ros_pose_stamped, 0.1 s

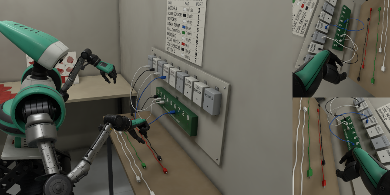R 489 -175 915, 53 -10 -84, 58 76 27, 11, tips 15 28 124, 16 65 125, 6 44 75, -10 40 66, -21 39 59. L 446 336 1047, 36 22 -91, -72 69 -12, 12, tips 15 -28 124, 15 -66 125, 7 -43 74, -10 -40 66, -21 -39 60. Base. Camera 143 -1232 1522, 30 89 -34, 95 -32 1
right_pose: {position: {x: 0.4890, y: -0.1745, z: 0.9151}, orientation: {x: 0.340, y: 0.898, z: 0.048, w: 0.276}}
right_gripper: {position: 0.0112}
right_thumb: {thumb_x: 0.0153, thumb_y: 0.0284, thumb_z: 0.1240}
right_index: {index_x: 0.0156, index_y: 0.0653, index_z: 0.1250}
right_middle: {middle_x: 0.0064, middle_y: 0.0438, middle_z: 0.0745}
right_ring: {ring_x: -0.0098, ring_y: 0.0402, ring_z: 0.0661}
right_little: {little_x: -0.0215, little_y: 0.0392, little_z: 0.0593}
left_pose: {position: {x: 0.4464, y: 0.3359, z: 1.0470}, orientation: {x: -0.395, y: 0.893, z: 0.028, w: 0.212}}
left_gripper: {position: 0.0117}
left_thumb: {thumb_x: 0.0145, thumb_y: -0.0279, thumb_z: 0.1240}
left_index: {index_x: 0.0151, index_y: -0.0660, index_z: 0.1255}
left_middle: {middle_x: 0.0067, middle_y: -0.0433, middle_z: 0.0739}
left_ring: {ring_x: -0.0096, ring_y: -0.0402, ring_z: 0.0660}
left_little: {little_x: -0.0214, little_y: -0.0393, little_z: 0.0596}
base: {forward: 0.0000, left: 0.0000, turn_left: 0.000}

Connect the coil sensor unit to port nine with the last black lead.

right_pose: {position: {x: 0.4870, y: -0.1802, z: 0.8856}, orientation: {x: 0.391, y: 0.880, z: -0.004, w: 0.271}}
right_thumb: {thumb_x: 0.0154, thumb_y: 0.0282, thumb_z: 0.1240}
right_index: {index_x: 0.0154, index_y: 0.0644, index_z: 0.1249}
right_middle: {middle_x: 0.0064, middle_y: 0.0439, middle_z: 0.0747}
right_ring: {ring_x: -0.0098, ring_y: 0.0402, ring_z: 0.0664}
right_little: {little_x: -0.0211, little_y: 0.0391, little_z: 0.0588}
left_pose: {position: {x: 0.4263, y: 0.3771, z: 1.0124}, orientation: {x: -0.442, y: 0.876, z: 0.082, w: 0.177}}
left_gripper: {position: 0.0118}
left_thumb: {thumb_x: 0.0146, thumb_y: -0.0277, thumb_z: 0.1240}
left_index: {index_x: 0.0150, index_y: -0.0657, index_z: 0.1255}
left_middle: {middle_x: 0.0067, middle_y: -0.0433, middle_z: 0.0741}
left_ring: {ring_x: -0.0096, ring_y: -0.0404, ring_z: 0.0661}
left_little: {little_x: -0.0214, little_y: -0.0396, little_z: 0.0589}
